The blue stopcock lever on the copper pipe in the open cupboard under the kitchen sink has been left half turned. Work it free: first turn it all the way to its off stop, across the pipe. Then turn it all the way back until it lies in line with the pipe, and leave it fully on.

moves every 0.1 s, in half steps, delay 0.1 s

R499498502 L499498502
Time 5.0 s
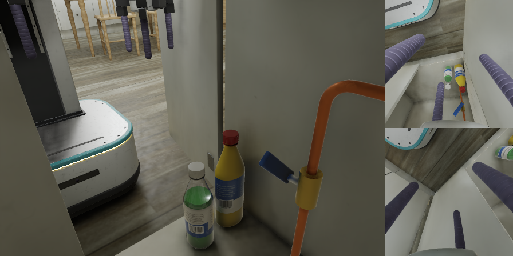C529 R412525362500600500582500558116e344394339 L472537427500600500582500558116e464376437

Re508494506
Re518480520
Re524472528
Re526472529
Re521478525
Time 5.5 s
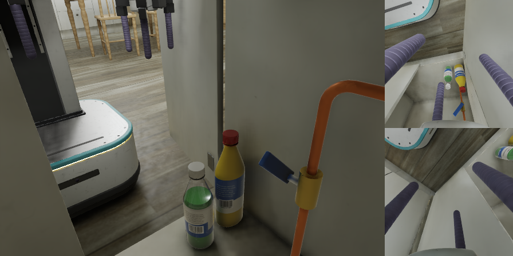C529 R412525362500600500582500558116e347390342 L472537427500600500582500558116e464376437

hold
hold
hold
R500500500 L500500500
R500508500e503510500 L500508500e501510498
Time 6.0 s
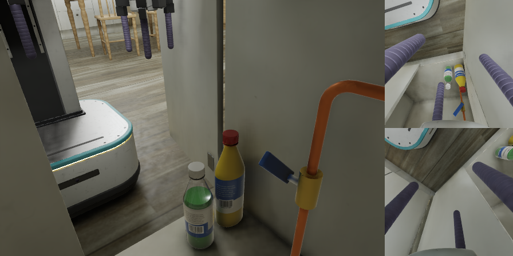C529 R412525362500600500582500558116e350387346 L472537427500600500582500558116e464376437

R499518502e503520500 L499518502e501520498
R499526502e500530500 L499526502e500530500
R499534502e500538497 L500534500e500536500
R499542502e503546497 L500542500e503544497
R499550502e507548495 L499550502e508552491
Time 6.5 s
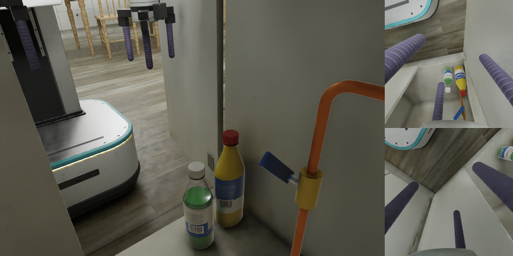C529 R412532362500600500582500558116e350393346 L472545427500600500582500558116e464382437

R500548500e507548495 L499548502e506550492
R500544500e504546498 L500544500e504546495
R499540502e501544498 L500540500e501542498
R499538502e501542498 L499538502e501542498
R499536502e498540499 L499536502e500538500
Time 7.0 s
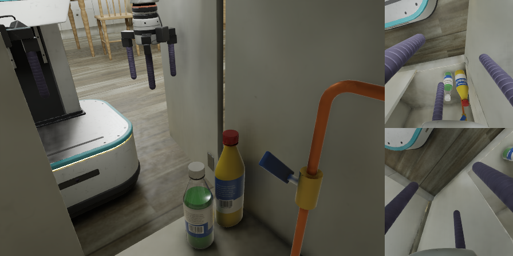C529 R412546362500600500582500558116e351406346 L472558427500600500582500558116e465395436

R500538500e501542498 L500538500e500540497
R500536500e500542497 L500536500e498540499
R499538502e501542498 L500538500e501540498
R499538502e500542500 L499538502e500540500
R500538500e498544499 L499538502e500542500
